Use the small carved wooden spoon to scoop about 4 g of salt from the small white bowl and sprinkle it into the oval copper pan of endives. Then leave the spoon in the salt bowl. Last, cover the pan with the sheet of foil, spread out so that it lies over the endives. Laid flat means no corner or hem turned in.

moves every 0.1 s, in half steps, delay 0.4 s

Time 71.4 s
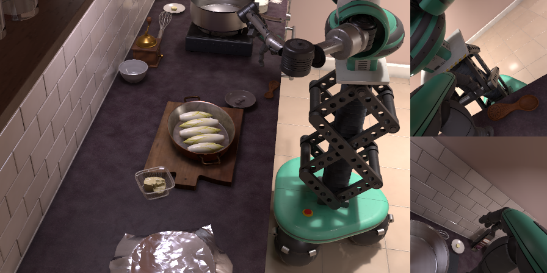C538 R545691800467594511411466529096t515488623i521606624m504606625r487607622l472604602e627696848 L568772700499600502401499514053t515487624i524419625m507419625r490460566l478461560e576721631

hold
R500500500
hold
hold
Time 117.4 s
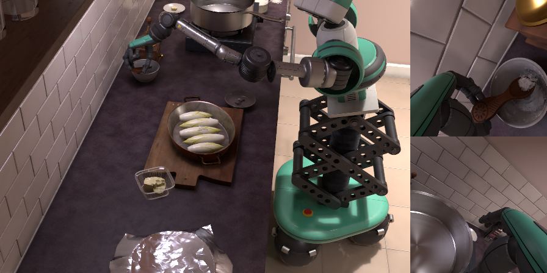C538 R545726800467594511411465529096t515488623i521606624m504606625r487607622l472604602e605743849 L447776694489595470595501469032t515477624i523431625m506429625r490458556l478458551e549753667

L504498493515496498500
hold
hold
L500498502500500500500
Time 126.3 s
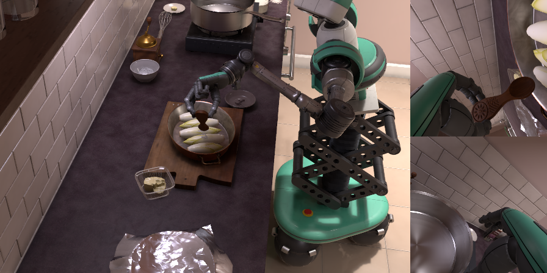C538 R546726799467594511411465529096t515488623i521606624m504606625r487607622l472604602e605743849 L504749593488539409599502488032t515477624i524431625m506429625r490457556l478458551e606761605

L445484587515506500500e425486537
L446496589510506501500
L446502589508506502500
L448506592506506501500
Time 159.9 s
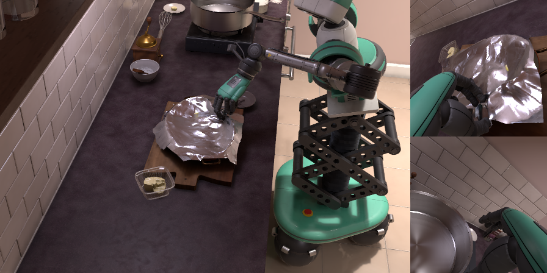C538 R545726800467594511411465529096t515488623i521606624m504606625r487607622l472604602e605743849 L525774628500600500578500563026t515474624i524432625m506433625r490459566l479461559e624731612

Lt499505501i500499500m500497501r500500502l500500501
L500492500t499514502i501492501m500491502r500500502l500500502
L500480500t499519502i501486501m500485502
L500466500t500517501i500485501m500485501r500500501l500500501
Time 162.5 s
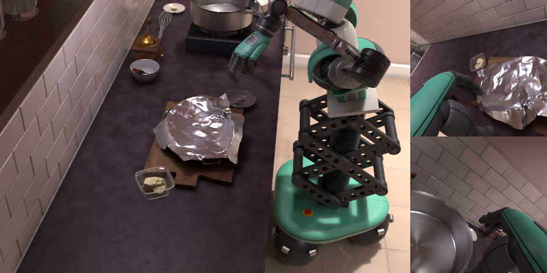C538 R545726800467594511411465529096t515488623i521606624m504606625r487607622l472604602e605743849 L536731619500600500578500563054t515488625i524418625m506418626r490460566l478461559e629723617

done
